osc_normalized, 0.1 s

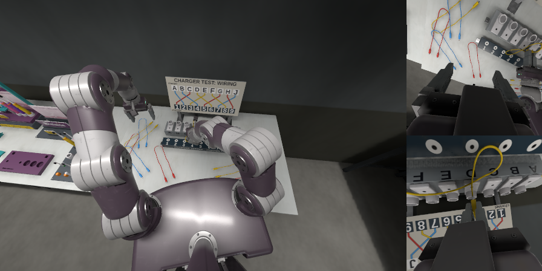R 552 -29 141, 76 -3 -65, 4 100 0, 11. L 520 232 334, 0 0 -100, 0 -100 0, 94. Base. Camera 11 -9 907, 52 -8 -85, -15 -99 0

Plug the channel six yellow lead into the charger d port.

[0.020, -0.004, -0.040, -0.005, -0.017, 0.000, 1.00, 0.000, 0.000, 0.000, 0.000, 0.000, 0.000, -1.00, 0.000, 0.000, 0.000]
